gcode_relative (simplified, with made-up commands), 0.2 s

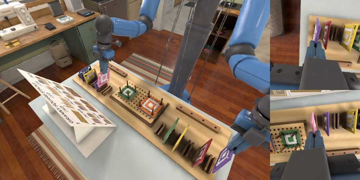R 606 -187 176, 25 -1 -97, 8 -100 3, 6. L 602 428 201, 25 1 -97, -8 -100 -3, 6. Base. Camera 891 278 634, -48 -43 -77, -64 76 -2

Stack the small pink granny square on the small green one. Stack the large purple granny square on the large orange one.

T1 G91 G1 X-7.5 Y1.0 Z23.6 A-1.1 B-7.4 C2.7 S0.0
T2 G91 G1 X-8.8 Y-1.2 Z26.8 A0.7 B-7.3 C-2.6 S0.0
